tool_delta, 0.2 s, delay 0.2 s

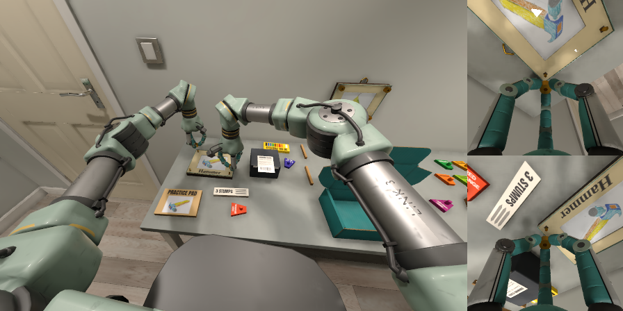R -9 456 441, 0 100 0, -21 0 98, 14, tips 0 -16 146, 13 7 146, -13 8 145. L -178 457 584, 1 100 0, -31 1 -95, 14, tips 0 15 146, 13 -7 146, -14 -7 146. Base. Camera 524, 0 67 74, 100 0 0

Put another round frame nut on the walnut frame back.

R500501500500500500486t500507497i490496495m510495495 L499499502500500500486t500491496i491506495m508506495 B500500500
